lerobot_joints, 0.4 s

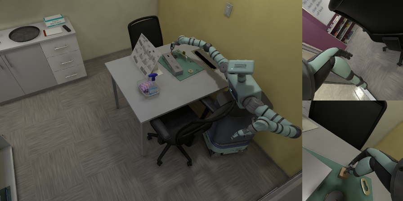R joints 56 98 -47 44 104 -58 67, 519 -796 76, 24 6 -97, 25 -97 0, 0, tips 13 31 104, 14 48 105, 5 37 60. L joints -49 65 94 133 127 -88 39, 326 455 175, 0 0 -100, -100 0 0, 81, tips 13 10 103, 18 -89 104, 3 -89 105. Torso joints 83. Base. Camera 1088 1104 1440, -12 -65 -75, -99 16 2
{"right_j1.pos": 55.5, "right_j2.pos": 98.1, "right_j3.pos": -46.9, "right_j4.pos": 44.4, "right_j5.pos": 104.0, "right_j6.pos": -58.1, "right_j7.pos": 67.3, "right_grip.pos": 0, "right_thumb_x.pos": 13.0, "right_thumb_y.pos": 31.0, "right_thumb_z.pos": 104.1, "right_index_x.pos": 13.9, "right_index_y.pos": 47.6, "right_index_z.pos": 104.9, "right_middle_x.pos": 5.2, "right_middle_y.pos": 36.7, "right_middle_z.pos": 59.6, "left_j1.pos": -49.5, "left_j2.pos": 64.8, "left_j3.pos": 93.9, "left_j4.pos": 133.4, "left_j5.pos": 127.1, "left_j6.pos": -87.6, "left_j7.pos": 38.8, "left_grip.pos": 100, "left_thumb_x.pos": 12.7, "left_thumb_y.pos": 10.3, "left_thumb_z.pos": 103.3, "left_index_x.pos": 17.8, "left_index_y.pos": -89.0, "left_index_z.pos": 104.3, "left_middle_x.pos": 3.4, "left_middle_y.pos": -89.5, "left_middle_z.pos": 105.3, "t1.pos": 83.2, "forward.pos": 0.0, "left.pos": 0.0, "turn_left.pos": 0.0}

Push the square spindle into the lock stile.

{"right_j1.pos": 55.9, "right_j2.pos": 98.1, "right_j3.pos": -46.8, "right_j4.pos": 44.3, "right_j5.pos": 104.0, "right_j6.pos": -58.6, "right_j7.pos": 67.2, "right_grip.pos": 0, "right_thumb_x.pos": 13.8, "right_thumb_y.pos": 38.6, "right_thumb_z.pos": 102.4, "right_index_x.pos": 14.5, "right_index_y.pos": 40.6, "right_index_z.pos": 103.3, "right_middle_x.pos": 5.2, "right_middle_y.pos": 36.7, "right_middle_z.pos": 55.6, "left_j1.pos": -49.5, "left_j2.pos": 64.8, "left_j3.pos": 93.8, "left_j4.pos": 133.4, "left_j5.pos": 127.0, "left_j6.pos": -87.6, "left_j7.pos": 38.8, "left_grip.pos": 100, "left_thumb_x.pos": 12.7, "left_thumb_y.pos": 10.3, "left_thumb_z.pos": 103.3, "left_index_x.pos": 17.8, "left_index_y.pos": -89.0, "left_index_z.pos": 104.3, "left_middle_x.pos": 3.4, "left_middle_y.pos": -89.5, "left_middle_z.pos": 105.3, "t1.pos": 83.2, "forward.pos": 0.0, "left.pos": 0.1, "turn_left.pos": 0.0}
